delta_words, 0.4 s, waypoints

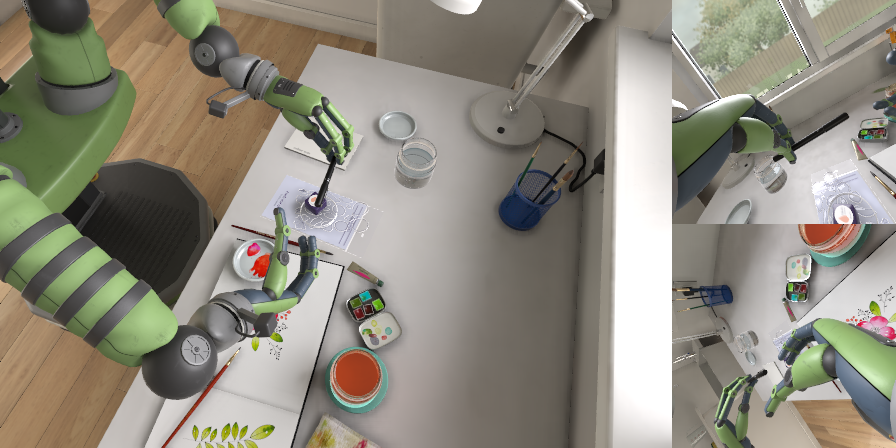R -60 564 302, 20 -1 98, 45 89 -8, 67, tips 15 0 145, 24 82 144, 6 82 144. L -2 584 468, 49 84 -24, -78 55 30, 4, tips 18 -37 146, 25 -57 148, 6 -55 147. Camera 741, 1 87 49, 100 -1 0

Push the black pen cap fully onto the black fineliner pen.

R left 19 up 19 near 35 tipnear 16 ccw 3 tipright 7 open 1t500500500i500501500m500501500 L right 82 down 49 near 26 tipaway 4 cw 1 tipleft 9 close 4t502476496i497513495m499512494
